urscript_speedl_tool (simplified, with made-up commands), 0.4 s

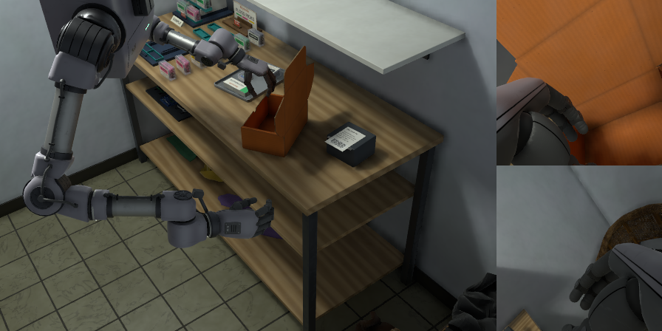R -33 1010 1090, 48 27 84, 87 -4 -48, 26, tips 15 27 124, 22 67 126, 5 67 125, -13 67 122, -32 68 110. L -22 1061 1706, 14 99 -8, -97 15 18, 34, tips 15 -22 124, 23 -71 125, 5 -71 125, -13 -72 122, -33 -72 109. Base. Camera 1205, -4 63 78, 100 6 0

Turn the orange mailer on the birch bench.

right: speedl(in_tool([0.020, -0.035, 0.000, 0.23, 0.03, 0.04]), a=5)
right: rq_move(186)
right: set_thumb([0.000, 0.000, 0.000])
right: set_index([0.000, 0.000, 0.000])
right: set_middle([0.000, 0.000, 0.000])
right: set_ring([0.000, 0.000, 0.000])
right: set_little([0.000, 0.000, 0.000])
left: speedl(in_tool([-0.031, 0.035, 0.017, 0.04, -0.04, 0.50]), a=5)
left: rq_move(165)
left: set_thumb([0.000, 0.000, 0.000])
left: set_index([0.000, 0.000, 0.000])
left: set_middle([0.000, 0.000, 0.000])
left: set_ring([0.000, 0.000, 0.000])
left: set_little([0.000, 0.000, 0.000])
set_base([0.000, 0.000, 0.000])
